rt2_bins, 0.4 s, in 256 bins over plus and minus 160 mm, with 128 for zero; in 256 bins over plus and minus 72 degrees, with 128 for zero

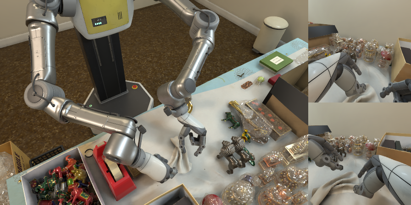R 790 -90 45, -12 56 -82, 98 21 0, 14, tips 15 29 134, 16 72 135, 7 47 80, -10 44 71. L 800 -5 83, 41 -40 -82, -69 -72 1, 17, tips 15 -27 134, 17 -72 135, 7 -47 80, -11 -43 71. Camera 1015 -302 768, -55 34 -76, 53 85 0

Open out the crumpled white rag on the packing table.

0 128 128 122 128 128 128 219 128 128 128 128 128 128 128 128 128 128 128 128 135 122 96 129 128 129 221 129 125 129 127 125 129 128 128 128 129 128 128
